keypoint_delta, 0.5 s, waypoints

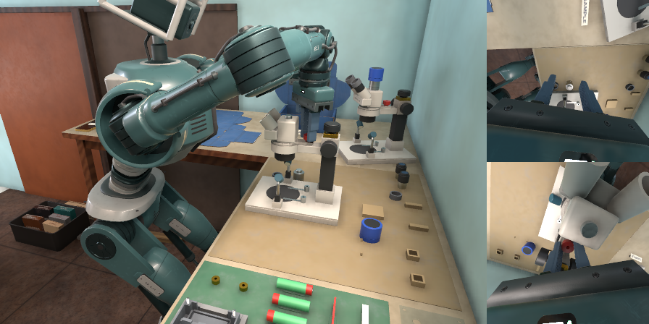R 155 278 773, -1 100 1, -33 -1 94, 22. L 193 281 1003, 0 100 0, 83 0 -55, 46. Base. Camera 472, 0 41 91, 100 1 0

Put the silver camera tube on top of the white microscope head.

R501502500472499524529500473 L501500500 B500500500
